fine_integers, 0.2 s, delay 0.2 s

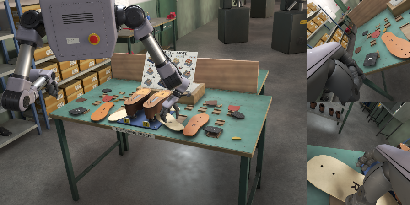R 257 -381 38, -7 0 -100, -39 92 2, 69, tips 14 5 125, 24 89 126, 5 89 125, -11 40 66, -27 37 59. L 306 289 220, 16 1 -99, -97 18 -16, 0, tips 21 -44 80, 20 -45 124, 5 -43 75, -11 -40 66, -27 -38 60. Base. Camera -1314 -259 837, 92 -2 -40, -5 -100 -7
25717,-38053,3759,6208,-30133,-133,6882,1444,480,12469,2430,8869,12552,500,8855,12528,-1130,4002,6578,-2697,3724,5929,30629,28885,22001,-19278,23122,-1478,0,2084,-4372,8032,2021,-4483,12363,500,-4344,7452,-1129,-3986,6593,-2708,-3779,5962,0,0,0

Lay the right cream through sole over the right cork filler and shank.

25534,-38029,1574,6206,-30134,-134,6890,1455,467,12468,2475,8886,12552,500,8842,12530,-1176,3975,6518,-2724,3717,5939,30602,28876,21994,-19279,23121,-1479,0,2069,-4398,8073,2030,-4693,12391,500,-4381,7460,-1116,-3988,6583,-2699,-3781,5953,-1,-7,0
